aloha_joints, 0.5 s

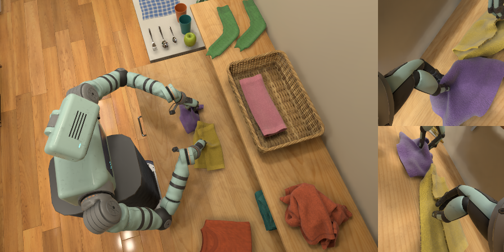R joints 35 16 -35 103 46 -89 43, 484 -11 831, 4 3 -100, 82 57 5, 12, tips 13 27 104, 18 52 105, 3 52 105. L joints 32 44 -31 110 54 -83 60, 512 198 846, 4 -1 -100, -98 21 -4, 3, tips 13 -27 105, 18 -43 106, 4 -43 106. Torso joints 248. Base. Camera 358 -400 2130, 8 37 -93, 96 -29 -4
[0.558, 0.775, -0.543, 1.928, 0.939, -1.457, 1.047, 0.04, 0.013, -0.027, 0.105, 0.018, -0.043, 0.106, 0.004, -0.043, 0.106, 0.613, 0.284, -0.617, 1.799, 0.808, -1.552, 0.747, 0.14, 0.013, 0.027, 0.104, 0.018, 0.052, 0.105, 0.003, 0.052, 0.105, 0.248, 0.000, 0.000, 0.000]

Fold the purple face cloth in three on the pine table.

[0.558, 0.775, -0.543, 1.928, 0.939, -1.457, 1.048, 0.00, 0.018, -0.063, 0.086, 0.015, -0.019, 0.093, 0.004, -0.030, 0.098, 0.596, 0.284, -0.634, 1.765, 0.772, -1.489, 0.720, 0.14, 0.012, 0.027, 0.104, 0.018, 0.051, 0.105, 0.003, 0.051, 0.106, 0.248, 0.000, 0.000, 0.000]
